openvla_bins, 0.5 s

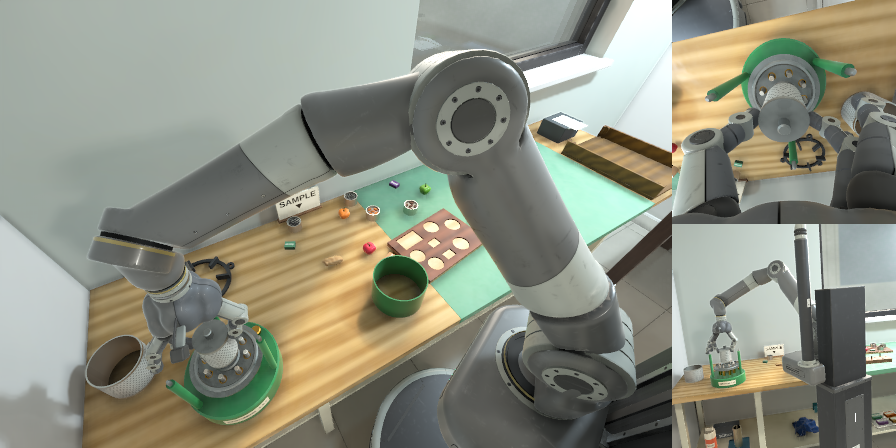R -240 214 581, 3 69 72, -97 20 -15, 59, tips 0 -43 175, 30 96 176, 0 40 178, -30 96 176. Camera 767, -4 -69 -72

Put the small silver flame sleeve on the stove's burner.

127 136 136 127 129 127 75 128 128 128 128 128 128 128 128 128 128 128 128
